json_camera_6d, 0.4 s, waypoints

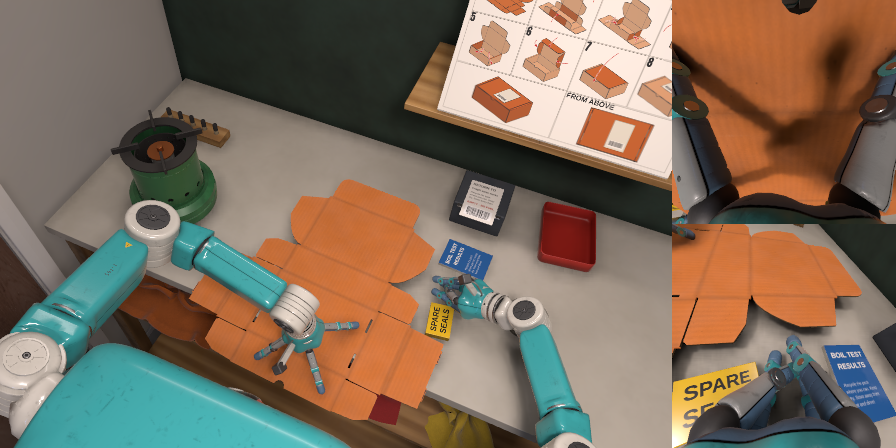R 221 134 1215, -65 -21 73, 76 -13 64, 0, tips 0 20 113, 13 0 130, 0 24 131, -13 0 130. L -58 249 1188, 7 46 88, -95 29 -8, 126, tips 0 105 99, 105 0 99, 0 -105 99, -105 0 99. Base. Camera 1945, 1 -60 -80
{"right": {"position": [0.221, 0.134, 1.215], "rotation": [0.038, -0.969, -0.244, 0.758, -0.131, 0.639], "gripper": 0.000, "thumb": [0.000, 0.020, 0.113], "index": [0.013, 0.000, 0.130], "middle": [0.000, 0.024, 0.131], "ring": [-0.013, 0.000, 0.130]}, "left": {"position": [-0.058, 0.249, 1.188], "rotation": [0.292, 0.837, -0.463, -0.954, 0.289, -0.078], "gripper": 0.126, "thumb": [0.000, 0.105, 0.099], "index": [0.105, 0.000, 0.099], "middle": [0.000, -0.105, 0.099], "ring": [-0.105, 0.000, 0.099]}, "base": [0.000, 0.000, 0.000]}

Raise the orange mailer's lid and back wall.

{"right": {"position": [0.202, 0.126, 1.222], "rotation": [0.035, -0.973, -0.229, 0.747, -0.126, 0.652], "gripper": 0.000, "thumb": [0.000, 0.022, 0.111], "index": [0.018, 0.000, 0.131], "middle": [0.000, 0.021, 0.130], "ring": [-0.018, 0.000, 0.131]}, "left": {"position": [-0.057, 0.249, 1.188], "rotation": [0.300, 0.884, -0.358, -0.942, 0.333, 0.033], "gripper": 0.126, "thumb": [0.000, 0.105, 0.099], "index": [0.106, 0.000, 0.097], "middle": [0.000, -0.106, 0.098], "ring": [-0.106, 0.000, 0.097]}, "base": [0.000, 0.000, 0.000]}
